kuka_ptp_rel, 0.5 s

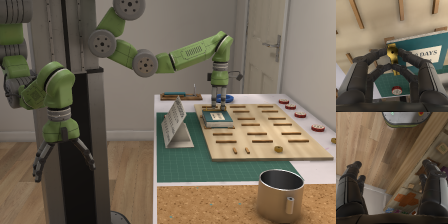R joints -10 -30 61 83 117 152 37, 404 -140 30, 0 0 -100, 0 100 0, 126, tips 18 -74 147, 18 74 147, -18 74 147, -18 -74 147. L joints 72 -37 87 59 126 141 -164, 192 531 60, 0 0 -100, 79 -62 0, 18, tips 18 18 147, 18 -17 146, -18 -7 142, -18 7 142. Torso joints 673. Base. Camera 1339 -315 490, -84 45 -31, 47 88 0

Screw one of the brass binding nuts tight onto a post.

R: PTP_REL {A1 0.02, A2 -0.07, A3 0.10, A4 -0.01, A5 -0.03, A6 0.05, A7 -0.05}
L: PTP_REL {A1 0.09, A2 -0.17, A3 -0.36, A4 0.81, A5 0.14, A6 -0.20, A7 -1.39}
L: GRIP(3.4)
L: SET_thumb({thumb_x 0.0, thumb_y 1.8, thumb_z 1.0})
L: SET_index({index_x 0.0, index_y -4.0, index_z 1.9})
L: SET_middle({middle_x 0.0, middle_y -1.0, middle_z 0.3})
L: SET_ring({ring_x 0.0, ring_y 1.0, ring_z 0.3})
